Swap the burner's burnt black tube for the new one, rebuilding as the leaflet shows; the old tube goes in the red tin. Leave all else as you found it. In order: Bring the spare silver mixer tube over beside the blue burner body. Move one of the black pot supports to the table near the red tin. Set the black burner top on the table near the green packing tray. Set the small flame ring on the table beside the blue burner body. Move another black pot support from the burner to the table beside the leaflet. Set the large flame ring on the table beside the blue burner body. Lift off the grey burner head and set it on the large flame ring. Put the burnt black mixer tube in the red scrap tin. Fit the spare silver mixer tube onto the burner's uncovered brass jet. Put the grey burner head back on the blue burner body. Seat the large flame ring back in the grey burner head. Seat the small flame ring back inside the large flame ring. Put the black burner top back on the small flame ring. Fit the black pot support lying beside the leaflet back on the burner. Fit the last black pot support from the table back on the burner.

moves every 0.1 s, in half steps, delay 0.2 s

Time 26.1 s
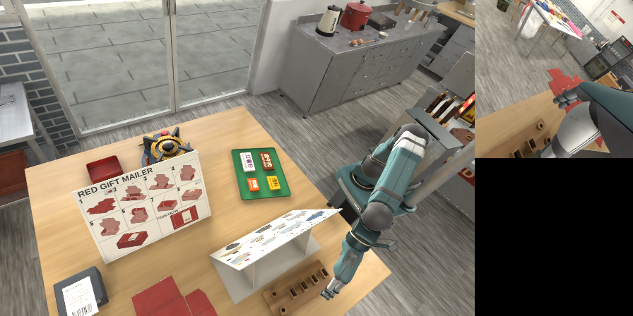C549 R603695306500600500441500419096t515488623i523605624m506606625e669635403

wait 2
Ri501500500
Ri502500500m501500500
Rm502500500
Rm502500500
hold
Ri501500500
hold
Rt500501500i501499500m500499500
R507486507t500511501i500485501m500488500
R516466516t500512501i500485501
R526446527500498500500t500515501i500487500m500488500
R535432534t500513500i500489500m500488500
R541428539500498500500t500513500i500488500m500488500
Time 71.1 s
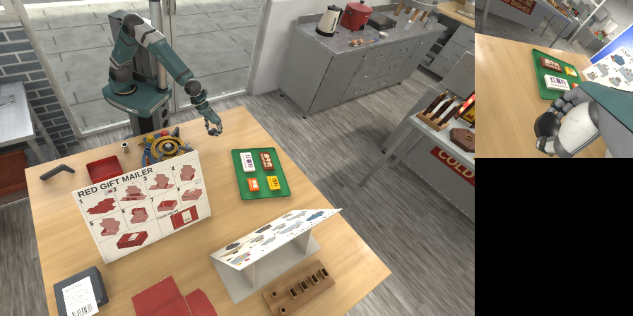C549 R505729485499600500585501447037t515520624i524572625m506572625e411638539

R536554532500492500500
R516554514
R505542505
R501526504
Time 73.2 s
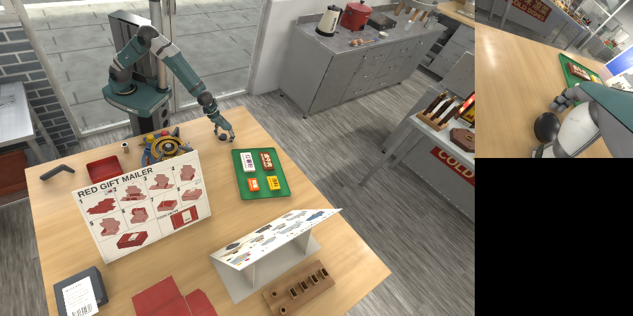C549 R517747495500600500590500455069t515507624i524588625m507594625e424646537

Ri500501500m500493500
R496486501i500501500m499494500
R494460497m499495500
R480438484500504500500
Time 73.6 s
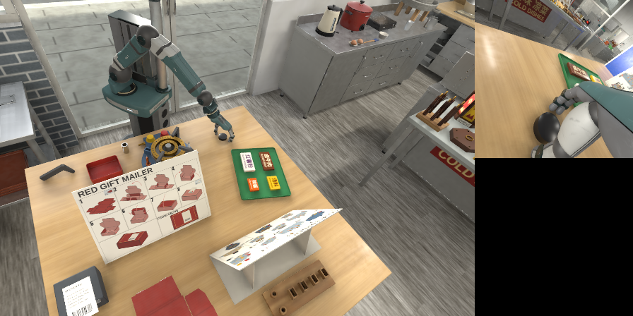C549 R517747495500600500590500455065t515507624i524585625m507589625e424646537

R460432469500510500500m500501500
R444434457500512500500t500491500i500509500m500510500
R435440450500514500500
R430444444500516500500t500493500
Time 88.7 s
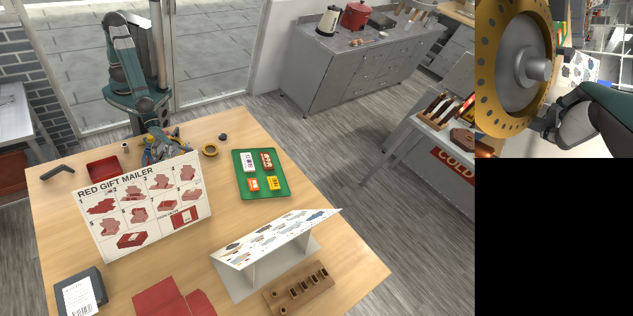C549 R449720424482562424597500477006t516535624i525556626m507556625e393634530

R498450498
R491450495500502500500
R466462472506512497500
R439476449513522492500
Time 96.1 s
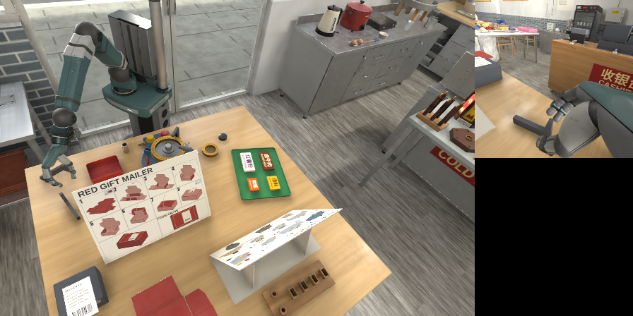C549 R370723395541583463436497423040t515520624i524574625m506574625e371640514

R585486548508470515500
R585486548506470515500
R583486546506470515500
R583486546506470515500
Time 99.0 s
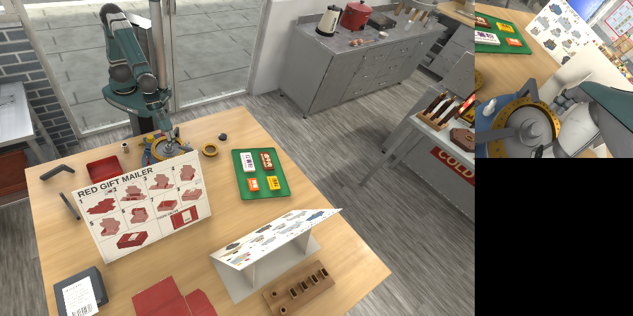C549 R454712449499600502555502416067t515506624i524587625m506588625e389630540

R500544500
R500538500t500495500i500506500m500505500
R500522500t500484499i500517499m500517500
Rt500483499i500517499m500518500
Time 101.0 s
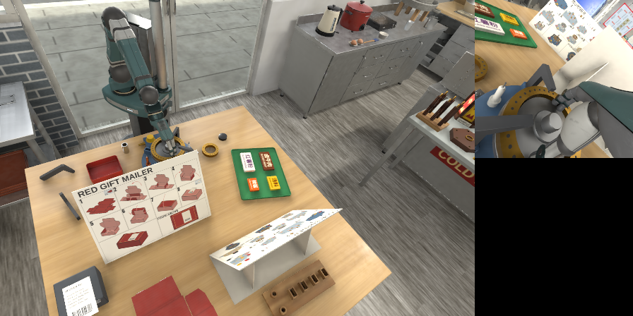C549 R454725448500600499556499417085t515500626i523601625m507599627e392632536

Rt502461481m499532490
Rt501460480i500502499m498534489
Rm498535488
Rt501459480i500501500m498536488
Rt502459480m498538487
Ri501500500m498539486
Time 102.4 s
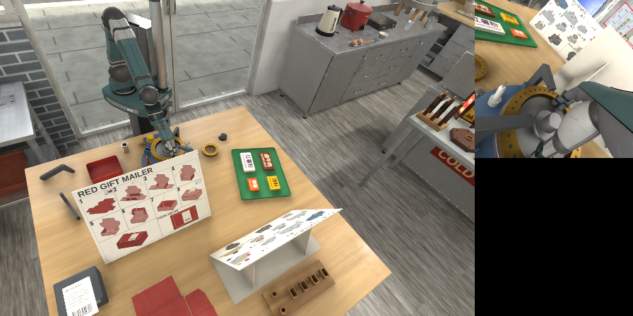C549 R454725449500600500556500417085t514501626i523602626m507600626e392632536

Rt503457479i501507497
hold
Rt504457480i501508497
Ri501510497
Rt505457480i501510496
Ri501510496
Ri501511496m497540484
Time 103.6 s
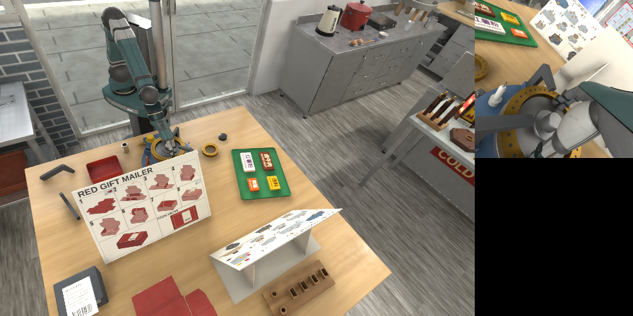C549 R454725449499600500556500417085t515502626i523603625m507601626e392632536

hold
R502504500502502500500i502513494
Rt507454478i502514493
Rt507453478
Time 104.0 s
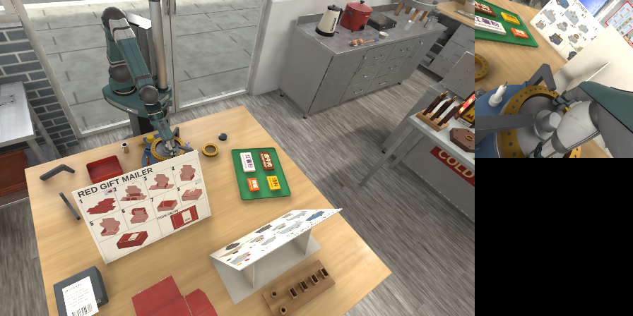C549 R454724449499600501556501417085t515502627i523603625m506602627e392632536

Ri502515493
Rt506453478
hold
Rt507453477i502516492
Rt507452477i503516492
hold
Ri503517492
R502498500500496502500
R502490500497490504500t507452476i503518491
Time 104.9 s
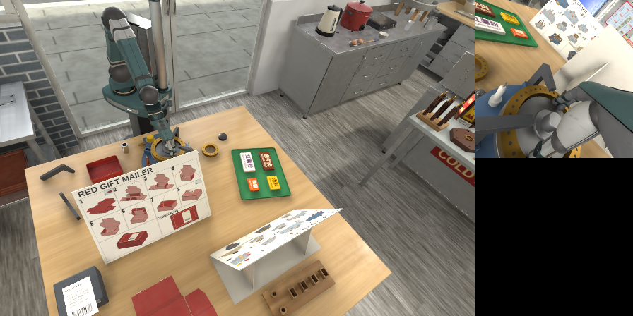C549 R454724449499600501556501417085t516502627i523604625m506602627e392632536

R504482501495488507500
R504474503495486507500i503518491
R502478502495490505500
R502488502t504452476i503519491
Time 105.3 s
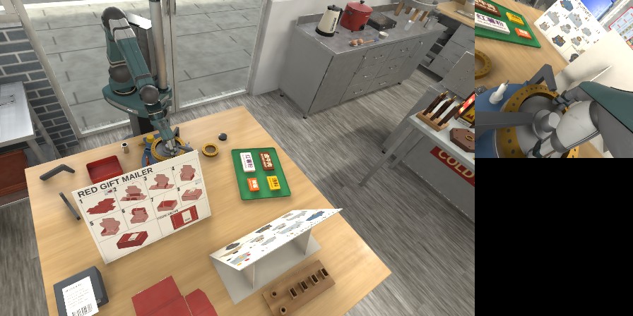C549 R454724449496600498560501420085t518503627i524604625m506602627e392632536

hold
Rt503452476
R500494500
R500494500500500500500i502519491
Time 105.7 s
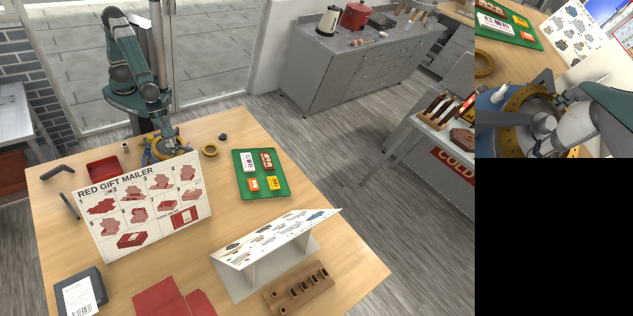C549 R455721449494600496564501423086t519503627i524605625m507602627e391631537

Rt502452476i502519490
R496492499498498502500
R487488492497494504500i502519490
R478486489495494507500
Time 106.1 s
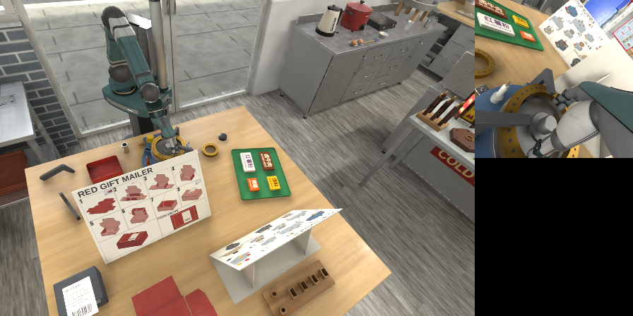C549 R455721449494600496564501423086t518504627i524605624m506603626e391631537

R474486487497498504500t502451476m496537484
R474488485498504502500
R474488483500506500500i502519490
R476484487501512496500t502451476
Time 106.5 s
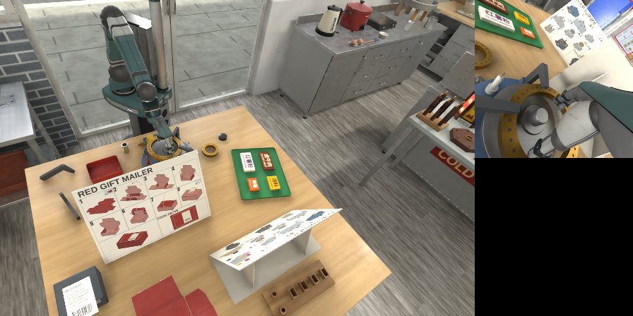C549 R450719446490599493566502425085t518504627i524606624m506604626e390631537

R483476492505520489500t501451476
R489470495507522489500
R491466495505514493500t500451475m496536484
R493464495501508496500
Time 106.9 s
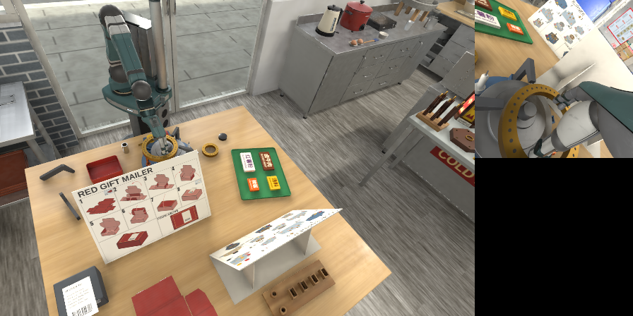C549 R446716443494600497557501418085t517504627i524606624m506604626e389631537

R492464497t500451476
R499464506t499451476
R515470526500494500500t498452477
R532478546500488500500
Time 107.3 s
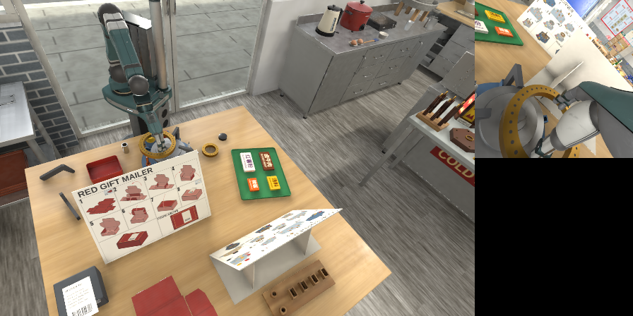C549 R445710443497600499553501415086t514504627i523606624m506604626e387630539

R540488559500486500500t502452477
R545492565500484500500i504519490
R547496567500484500500t504452478
R547496569500484500500m498535485
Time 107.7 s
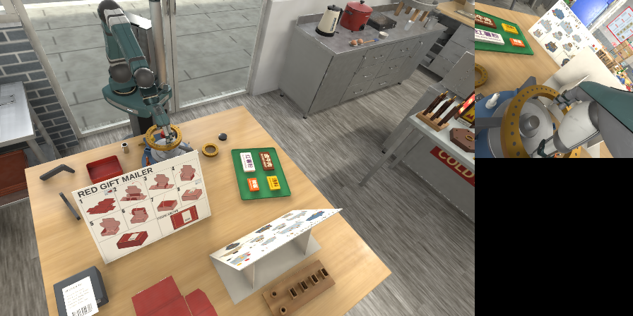C549 R452707453496600499560501420086t512505627i523606624m506605626e386629544

R547496569500484500500t505453479
R549494568500482500500i504518490
R549494568500482500500t504453479
R549496570500484498500t504453479
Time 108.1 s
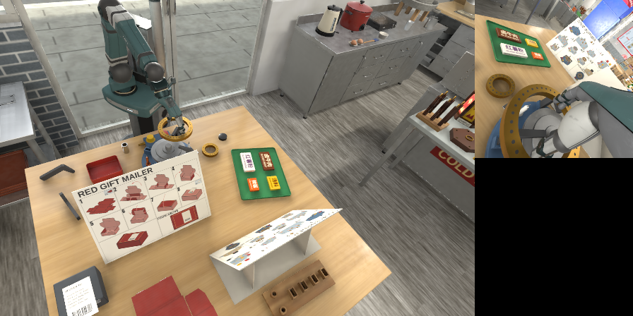C549 R461707467496600498569501428086t515505627i524607624m506605626e385628549

R549496570500484498500
R547496565500484500500
R542496557500484500500i503517491
R532498548500488500500
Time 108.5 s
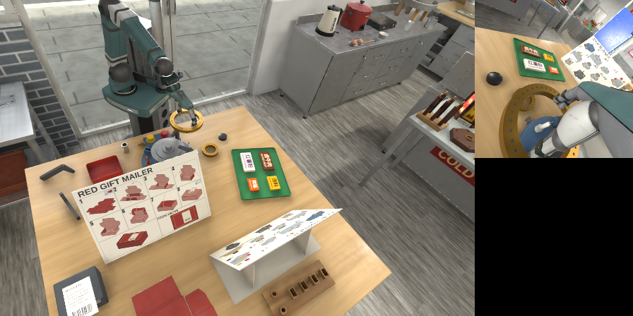C549 R471707481497600498578501438086t516506627i524607624m507605626e384627552

R523502537502492500500
R518516528500494498500i502516491
R517534522500494498500m496535485
R515548524500494500500
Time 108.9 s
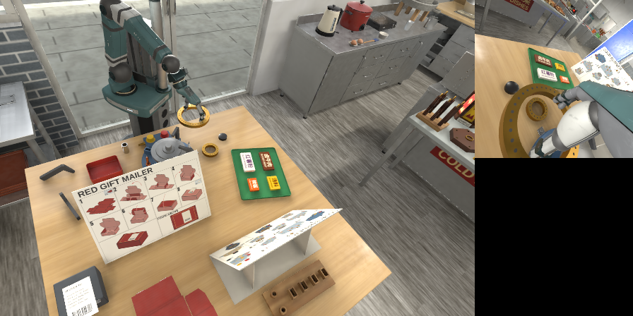C549 R477708490497600498583501445086t516506627i524607624m507605626e385627553

R515560526500494500500t502453479
R517566526500494498500i502516491
R518570528500494500500i502516492
R515568526500494500500
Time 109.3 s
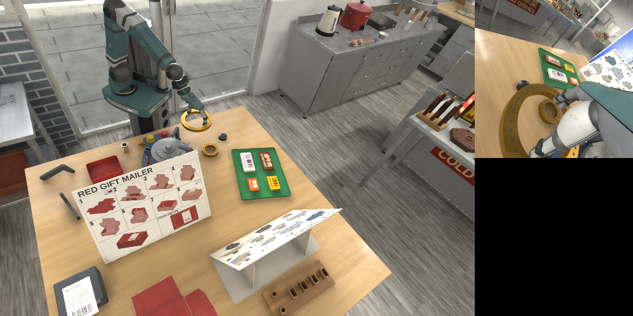C549 R481720495497600498586501449086t516506627i524607624m507605626e389628552

R513566523500494498500i502515492m496535485
R510560517t502453479
R505552509
R501540504i501513493
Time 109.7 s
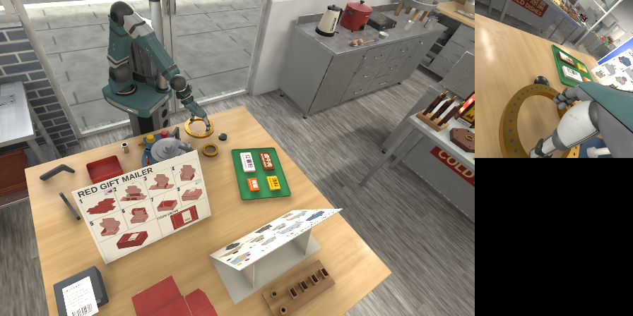C549 R484736499497600497588501453086t516506627i524607623m507605626e397630548

R500528502500500500500i501511495
R500516502i501508497
Ri501506498
Ri501503500
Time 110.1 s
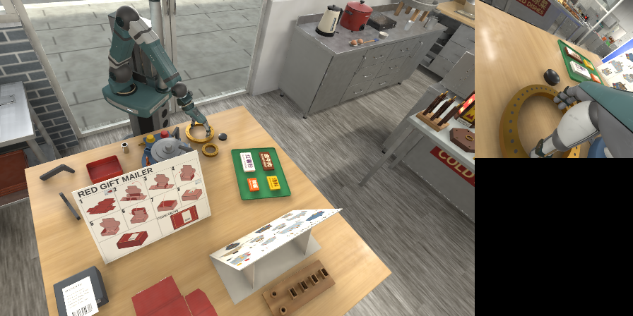C549 R485745500497600498588501453086t515505627i524607622m506605626e403632545

Ri501500501
Ri501497501
Rt502478493i500488503m500511496
Rt501495497i500482502m501494499
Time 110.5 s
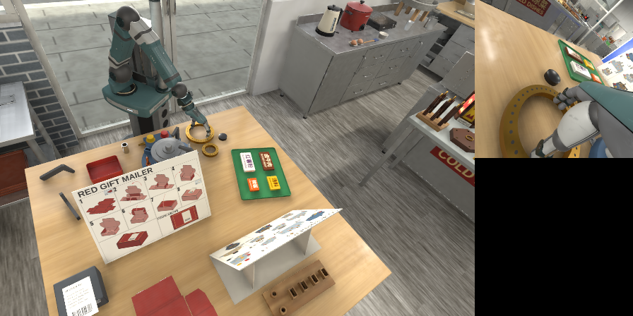C549 R485745500498600498588501453086t514505627i524606624m505605626e403633545

R498500500t501499497m501490499
Rt500501498i500496500m501488500
Rt500499499i500501500m500498501
Rt500512500i499492499m500492500
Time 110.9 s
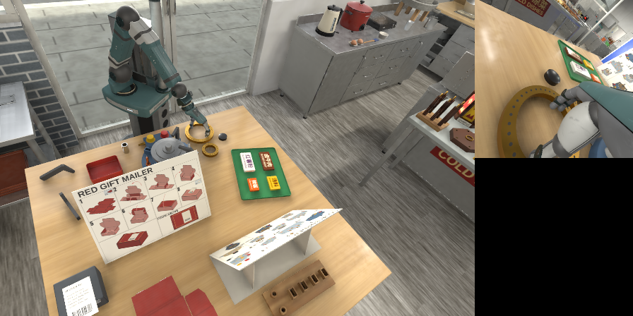C549 R485745500498600498588501453075t515503625i524589626m506597625e403633545

Rt501526498i499483499m500487499
Rt502535495i499480498m500481497
Rt500493499i501506500m500500501
Rt499481501m500507501
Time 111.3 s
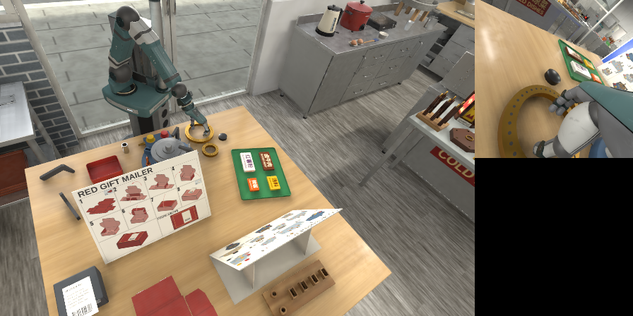C549 R485745500498600498588501453047t516519624i523578625m506584625e403633545

hold
Ri500505500
hold
R500494500
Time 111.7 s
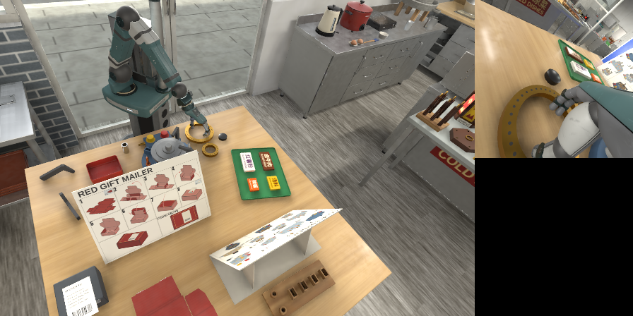C549 R485745500498600498588501453065t515508625i524587625m507587625e403633545

R498468496
R495440491500502500500
R487422479500506500500
R482414468500510500500t500508500i500493500m500493500
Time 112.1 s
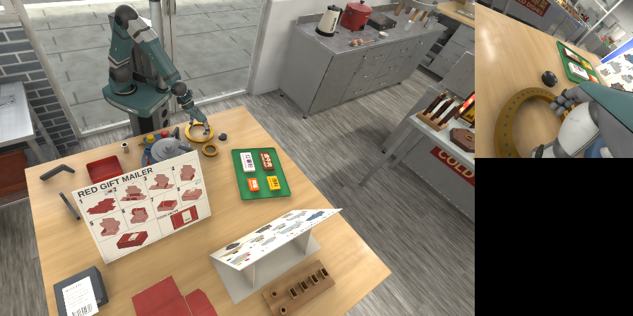C549 R484741500498600498588501453067t515506624i524588625m507588625e401632545

R479412458500512500500t500513500i500488500m500488500
R476412453500514500500i500488500m500488500
R474416451500514500500t500504500i500498500m500498500
R474424453500512500500t501515497i499493499m500493498
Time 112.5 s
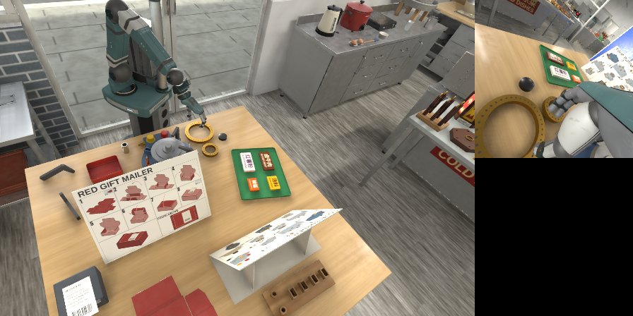C549 R481722492498600498584501446050t515515625i524580625m507580625e392629550

R477450459500510500500t500503500i500497500m500497500
R477476459500510500500t501514497i499490499m500491498
R468492442500516500500t500494501i500501500m500501501
R456498423502520500500
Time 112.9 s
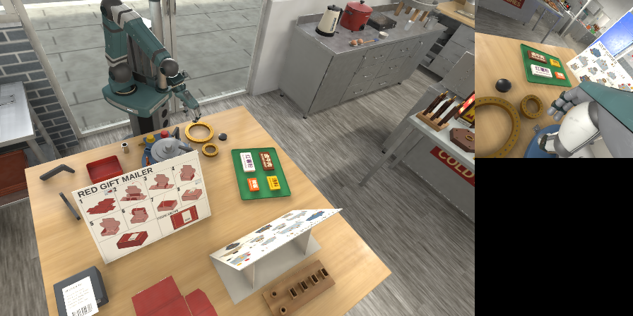C549 R476709483498600499579500439034t515524624i523573625m506573625e387628552

R450500412502524500500
R448500408500524498500
R446500406500524498500t500499500
R446500408500522498500
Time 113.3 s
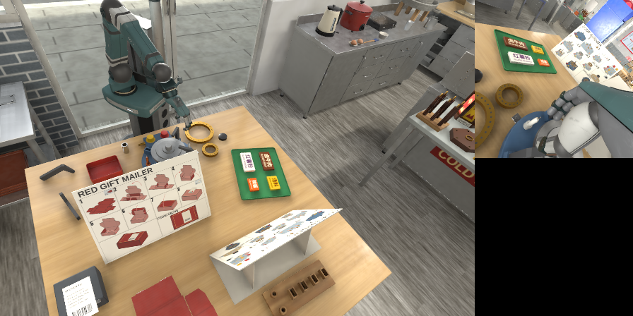C549 R467708467499600500568501427040t515520624i523574625m507574625e388628548

R454500423498518500500
R465500444498512500500
R480500470
R491500489
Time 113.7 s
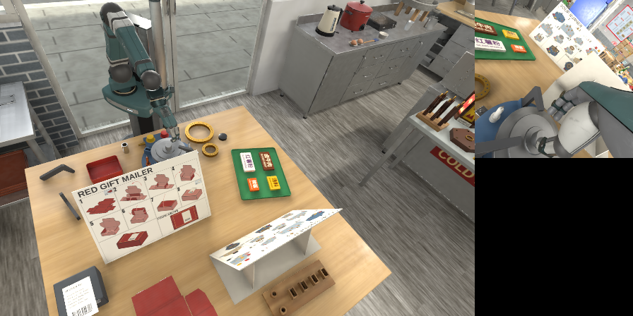C549 R457708450500600501557501418040t515519624i523574625m507575625e389630541

hold
R498500498
R500506498
R498526500500502500500
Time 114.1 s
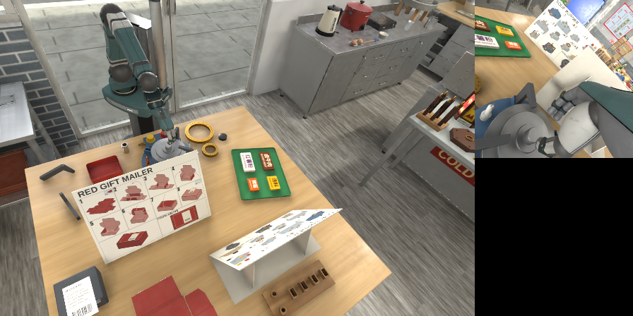C549 R456708447500600500556500417040t515519624i523574625m507575625e389630540

R498544500
R498550498
R498548498
R498542500
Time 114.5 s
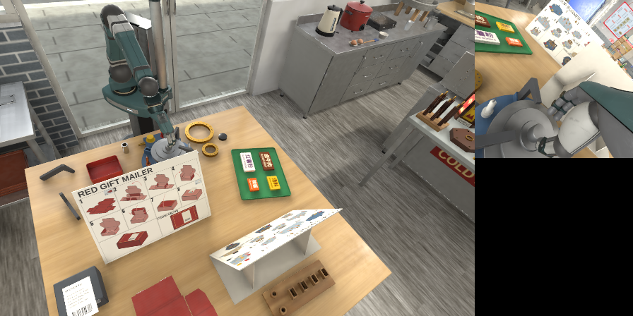C549 R456715447500600500555500417040t515519624i523574625m507575625e390631538

R500534500
R500518500
hold
hold
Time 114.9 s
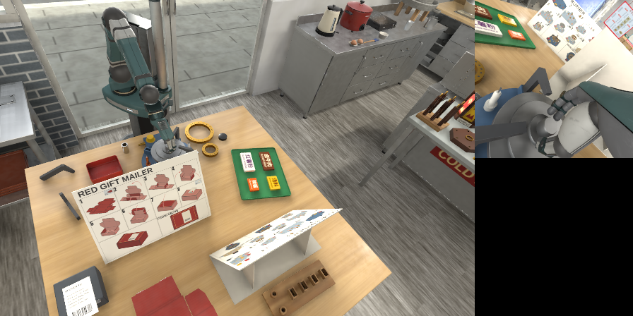C549 R455723447500600500555500417040t515519624i523574625m507575625e392632535

Rt500505500i500496500m500495500
hold
Rm500495500
Rt500504500i500496500m500495500
Rm500495500
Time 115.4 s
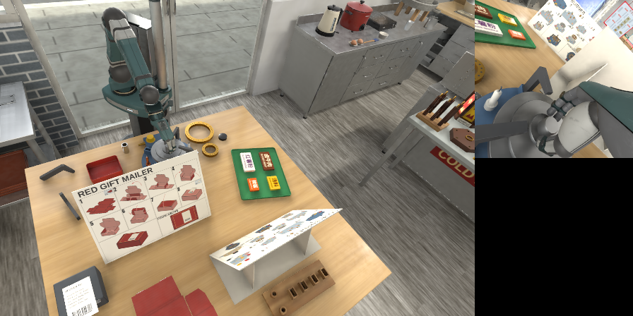C549 R455723447500600500555500417034t515523624i523572625m507571625e392632535

Rt500503500i500497500m500495500
Rt500504500i500497500m500495500
Rt500499500i501497500m500495500
Ri501497500m500499500
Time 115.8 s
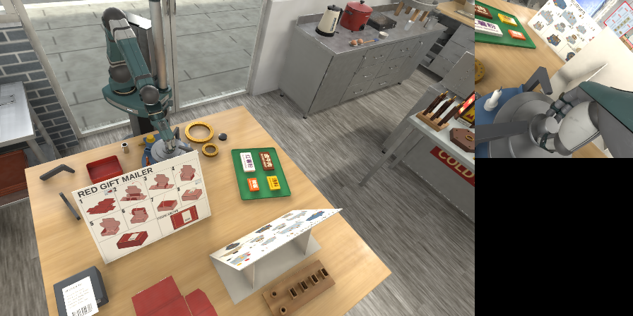C549 R455723447500600500555500417026t515526624i523568625m506565625e392632535

Ri500496501
Ri500496500m500501499
Rt500501500i499500500m500499500
Rt501514497i499495498m500493498
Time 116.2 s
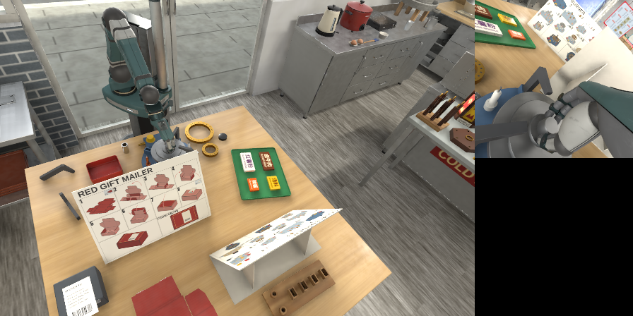C549 R455723447500600500555500417025t515525624i524564626m507564626e392632535

Rt502523494i498490497m499488496
Rt501520494i499491497m499490496
Rt502521493i498489496m499489495
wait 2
R500494500t502522493m500489495
R500490500t503525491i498488496m500487494
R500484500t503528489i498486495m500486493
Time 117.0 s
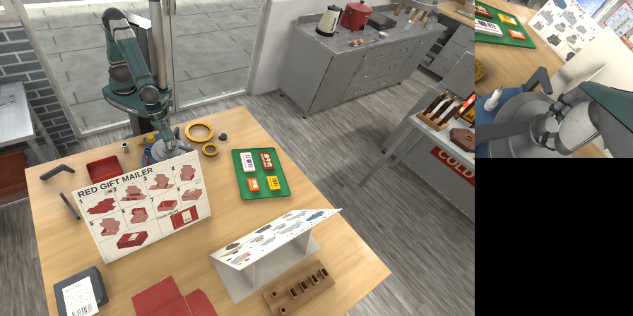C549 R455723447500600500555500417020t515528624i523563625m506562625e392632535

R500478500t503530488i498485495m499485493
R498474500
R498472500
R500478500
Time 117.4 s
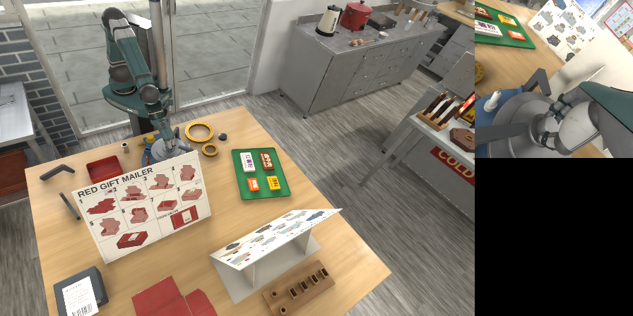C549 R455721447500600500555500417020t515528624i524563625m507562625e392632536

hold
hold
hold
R489494505498502498500
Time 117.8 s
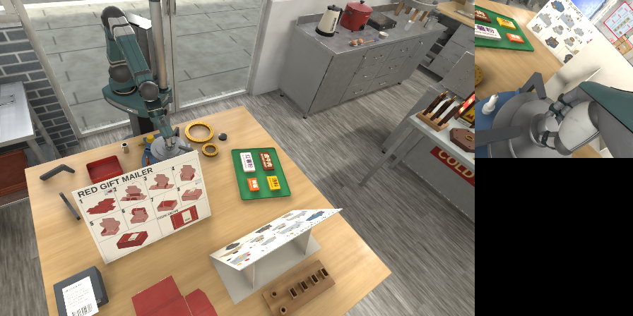C549 R455718447500600500555500417019t515529624i524564625m505562625e391631537

R479496511496502497500
R472496516496504497500
R468496518498504498500
R465496523500504500500
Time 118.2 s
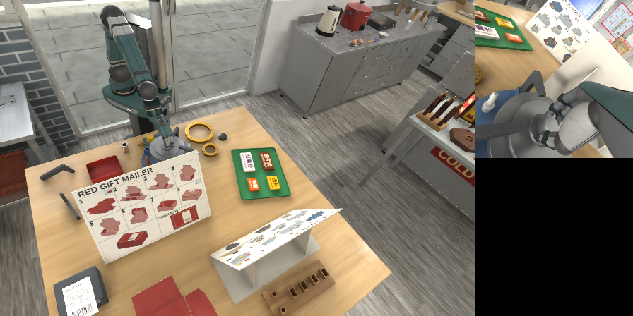C549 R453719448501600499554498416019t515529624i524564625m505562625e390631538

R461496529
R454494532500504500500
R446490533500506500500
R440478534502508500500
